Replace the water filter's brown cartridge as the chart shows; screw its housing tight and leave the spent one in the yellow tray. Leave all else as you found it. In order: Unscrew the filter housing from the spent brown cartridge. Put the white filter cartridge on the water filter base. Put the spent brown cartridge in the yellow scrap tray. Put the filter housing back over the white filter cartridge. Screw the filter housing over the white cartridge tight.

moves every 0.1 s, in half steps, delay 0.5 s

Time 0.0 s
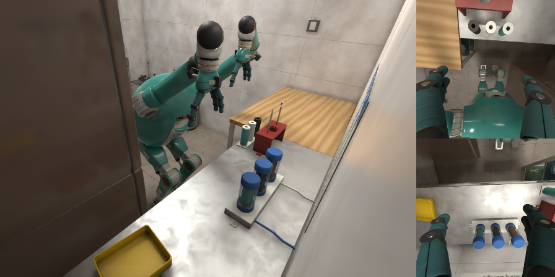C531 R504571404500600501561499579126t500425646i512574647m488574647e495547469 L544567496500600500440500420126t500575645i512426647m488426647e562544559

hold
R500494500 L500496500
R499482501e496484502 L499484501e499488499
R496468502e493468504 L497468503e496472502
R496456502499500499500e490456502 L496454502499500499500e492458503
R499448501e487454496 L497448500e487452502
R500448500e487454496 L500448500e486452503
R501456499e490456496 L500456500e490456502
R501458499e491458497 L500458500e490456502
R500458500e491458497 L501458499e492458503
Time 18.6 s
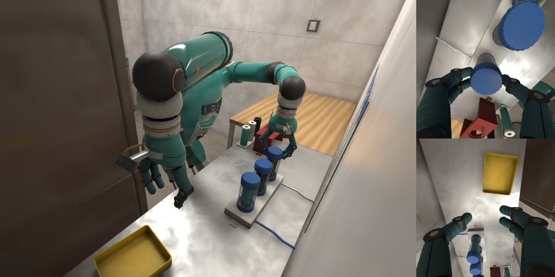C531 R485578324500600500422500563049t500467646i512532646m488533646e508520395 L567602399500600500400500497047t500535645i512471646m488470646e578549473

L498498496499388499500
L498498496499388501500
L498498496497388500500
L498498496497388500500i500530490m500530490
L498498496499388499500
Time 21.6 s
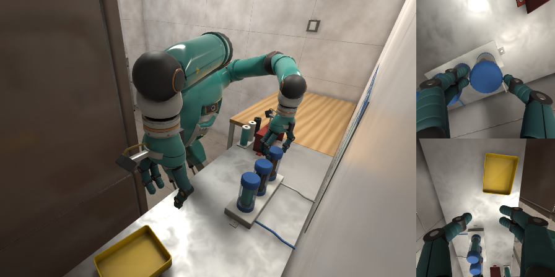C531 R485578324500600500422500563049t500467646i512533646m488533646e508520395 L567601399500600500598500522061t500540645i512462647m488462646e575541473

L500500500500614500500
L500500500500612500500
L499502499500612500500
L500502500500614500500e501500501
L500500500500614500500
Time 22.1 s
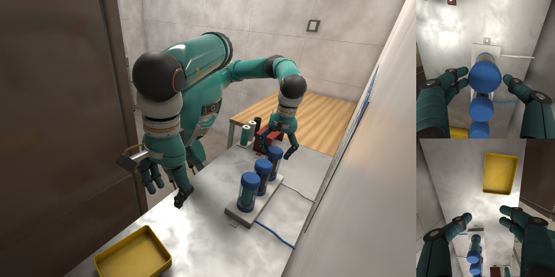C531 R485578324500600500422500563049t500467646i512532646m488533646e508520395 L567601399500600500568500426061t500540645i512462647m488462646e576544473

L500498500500612500500
L500502500500612500500
L501500501500612500500
L500500500500612500500
L500500500500614500500
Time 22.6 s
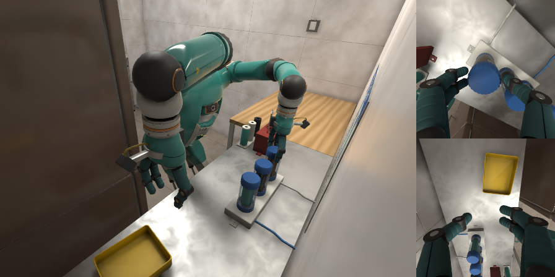C531 R485578324500600500422500563049t500467646i512532646m488533646e508520395 L567601399500600500469500405061t500540645i512462647m488462646e577546473

L500500500500614500500
L500500500500610500500t500496500i500504500m500504500
L500500500500594500500t500495500i500505500m500505500
L500500500500572500500t500495500i500505500
L500500500500540500500t500499500i500505500m500505500
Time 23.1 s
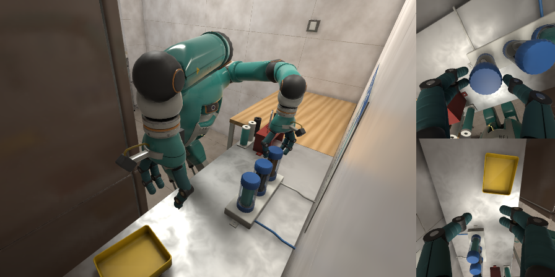C531 R485578324500600500422500563049t500467646i512532646m488533646e508520395 L567601399500600500402500478061t500540645i512462647m488462646e578548473

Lt500501500i500505500m500505500
Lt500501500i500505500m500505500
Li500506500m500499500
Lt500491499i500505499m500505499
Lt500477494i500515496m500515496
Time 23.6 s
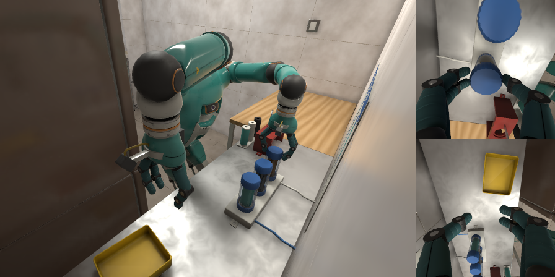C531 R485578324500600500422500563049t500467646i512532646m488533646e508520395 L567601399500600500419500558053t500537646i512466647m488466647e578550473

L500500500500496500500t500465488i500524492m500526492
L500500500500474500500t500464486i500527490m500527491
L500498500500446500500t500464486i500528490m500528491
L500498500500416500500
L500498500500398500500t500465487
L500498500500390500500
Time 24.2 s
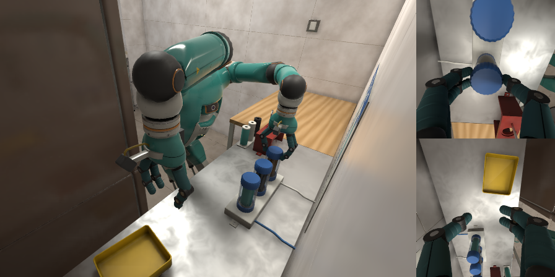C531 R485578324500600500422500563049t500467646i512533646m488533646e508520395 L567602399500600500420500559048t500535645i512470647m488469646e578550473

L500498500500388500500
L499498499500388500500
L499498499500388500500
L499498499500388500500e494486503
L499498499497388500500
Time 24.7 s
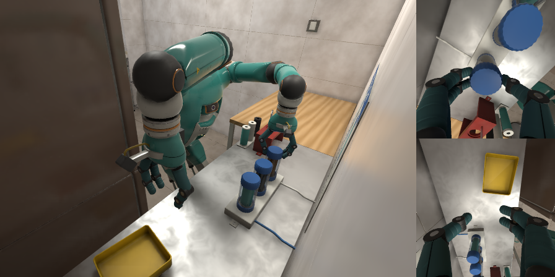C531 R485578324500600500422500563049t500467646i512532646m488533646e508520395 L567602399500600500400500497047t500534645i512471646m488470646e578549473

L497498497499388499500
L498496496500388500500
L498496496499388501500
L498498496497388500500
L498496496499386499500
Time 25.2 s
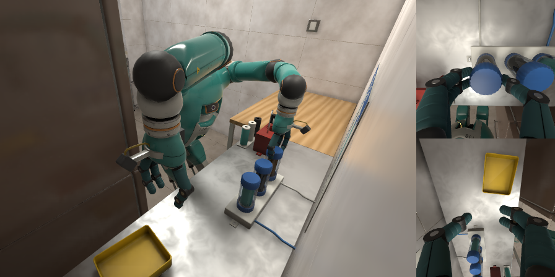C531 R485578324500600500422500563049t500467646i512533646m488533646e508520395 L567601399500600501452501412046t500534645i512470646m488469646e577546473

L498496496499386499500
L498496496499388499500
L500496494499388499500
L500496494499388499500
L500496494499388499500e489482503
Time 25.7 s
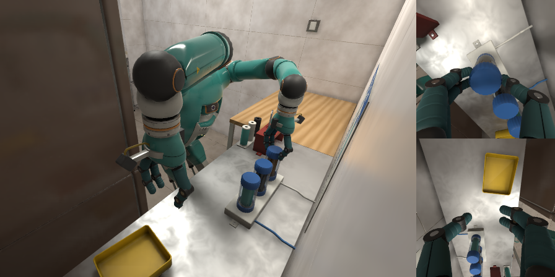C531 R485578324500600500422500563049t500467646i512533646m488533646e508520395 L567601399500600501551501414046t500533645i512470646m488469646e576544473

L500494494499388499500
L500494494499388499500
L501494496497388497500
L501494496499392499500
L501492496499414499500
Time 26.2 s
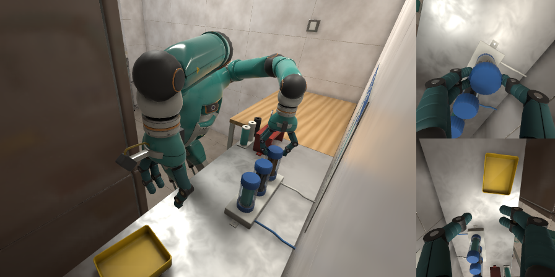C531 R485578324500600500422500563049t500467646i512533646m488533646e508520395 L567601400500600501600500501046t500534645i512470646m488469646e575541473

L500498500501442499500
L500496500500470500500
L500496500500490500500
L500496500
hold
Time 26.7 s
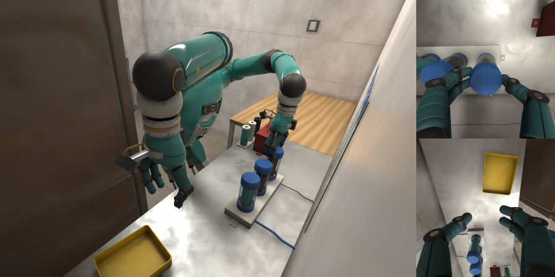C531 R485578324500600500422500563049t500467646i512532646m488533646e508520395 L567600399499600500553500585046t500534645i512470646m488469646e573537473

hold
L500482500
L500462500
L499440501
L499426501
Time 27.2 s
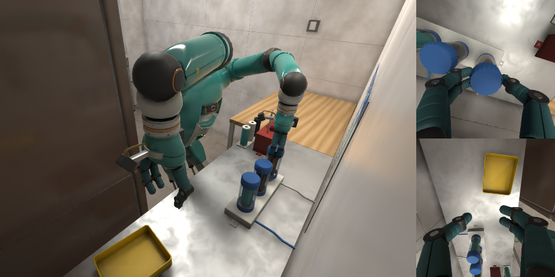C531 R485578324500600500422500563049t500467646i512533646m488533646e508520395 L567599399500600500535500594046t500534645i512470646m488469646e572537473

L499414501
L499414501
L496426504500504500500
L492446506500508500500
L488468510500512500500
